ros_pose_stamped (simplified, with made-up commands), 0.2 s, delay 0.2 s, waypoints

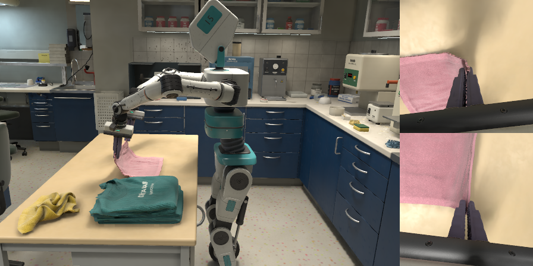R 567 -60 921, 19 23 -96, 98 -9 17, 6. L 583 191 910, 16 -21 -96, 99 -3 17, 3. Base. Camera 281 1729 1442, -6 -96 -26, -100 6 2
right_pose: {position: {x: 0.5670, y: -0.0598, z: 0.9207}, orientation: {x: -0.725, y: -0.672, z: -0.148, w: 0.021}}
right_gripper: {position: 0.0055}
left_pose: {position: {x: 0.5826, y: 0.1913, z: 0.9099}, orientation: {x: 0.717, y: 0.685, z: -0.016, w: 0.133}}
left_gripper: {position: 0.0031}
base: {forward: 0.0000, left: 0.0000, turn_left: 0.000}

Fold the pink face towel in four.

right_pose: {position: {x: 0.5103, y: -0.0564, z: 0.9306}, orientation: {x: -0.725, y: -0.661, z: -0.192, w: -0.027}}
right_gripper: {position: 0.0070}
left_pose: {position: {x: 0.5263, y: 0.1954, z: 0.9189}, orientation: {x: 0.705, y: 0.685, z: 0.031, w: 0.182}}
left_gripper: {position: 0.0000}
